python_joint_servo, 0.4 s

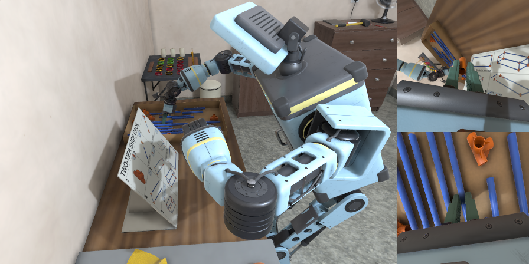R joints 113 59 -109 73 -91 47 -164, 615 -481 19, 35 1 -94, 2 -100 0, 12. L joints 124 43 -97 121 -74 42 25, 422 17 211, -1 -71 -71, 71 49 -50, 15. Torso joints 390. Base. Camera 421 783 770, 0 -83 -55, -100 2 -3
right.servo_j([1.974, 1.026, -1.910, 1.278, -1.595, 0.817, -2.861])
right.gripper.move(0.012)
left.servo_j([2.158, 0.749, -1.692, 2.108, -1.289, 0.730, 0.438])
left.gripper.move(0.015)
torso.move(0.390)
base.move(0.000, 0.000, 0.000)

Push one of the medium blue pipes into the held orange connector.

right.servo_j([1.984, 1.033, -1.907, 1.289, -1.593, 0.835, -2.861])
right.gripper.move(0.000)
left.servo_j([2.159, 0.749, -1.691, 2.108, -1.288, 0.731, 0.439])
left.gripper.move(0.000)
